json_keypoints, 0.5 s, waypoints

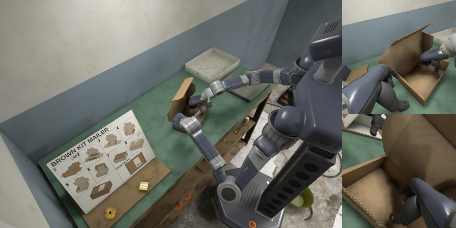R 538 6 878, 0 -1 -100, 94 35 -1, 38, tips 15 10 124, 15 83 126, 6 43 74, -10 41 66, -21 39 60. L 496 187 974, -6 -43 -90, -97 22 -4, 44, tips 15 -6 125, 15 -87 126, 6 -44 75, -10 -40 66, -22 -39 60. Base. Camera 159 822 1840, 38 -56 -74, -83 -55 -1
{"right": {"points": [538.5, 6.9, 997.8, 510.7, -3.8, 878.0, 565.1, 16.3, 877.6], "thumb": [15.1, 10.3, 124.5], "index": [14.6, 83.4, 125.5], "middle": [6.3, 43.3, 74.3], "ring": [-10.3, 40.5, 66.2], "little": [-21.1, 39.4, 59.7]}, "left": {"points": [503.3, 238.5, 1081.6, 464.5, 193.9, 972.3, 527.1, 179.6, 974.8], "thumb": [15.2, -6.2, 124.8], "index": [15.2, -86.9, 125.6], "middle": [6.5, -43.8, 74.5], "ring": [-9.5, -40.2, 65.7], "little": [-21.6, -38.8, 59.8]}, "base": [0.0, 0.0, 0.000]}

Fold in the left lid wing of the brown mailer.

{"right": {"points": [538.3, 6.3, 955.2, 510.7, -3.8, 835.3, 565.2, 16.2, 835.1], "thumb": [15.1, 10.5, 124.3], "index": [14.6, 83.6, 125.5], "middle": [6.3, 43.3, 74.4], "ring": [-10.4, 40.6, 66.2], "little": [-20.9, 38.7, 59.8]}, "left": {"points": [500.2, 286.0, 1078.6, 479.0, 215.5, 978.6, 543.0, 221.8, 981.2], "thumb": [15.1, -6.1, 124.8], "index": [15.3, -87.0, 125.6], "middle": [6.5, -43.8, 74.8], "ring": [-9.6, -40.3, 64.9], "little": [-21.3, -38.8, 59.4]}, "base": [0.0, -0.1, 0.000]}
